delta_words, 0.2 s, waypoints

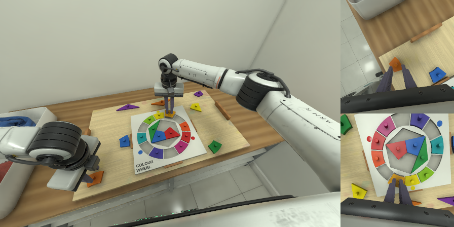R -4 452 425, 1 100 0, -100 1 6, 12. L -280 446 112, -26 97 2, 8 0 100, 32. Base. Camera 520, 0 74 67, 100 0 0

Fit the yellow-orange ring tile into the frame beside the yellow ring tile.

R left 1 down 9 away 1 ccw 1 close 12 L left 11 down 3 near 4 ccw 6 tipleft 1 B500500500
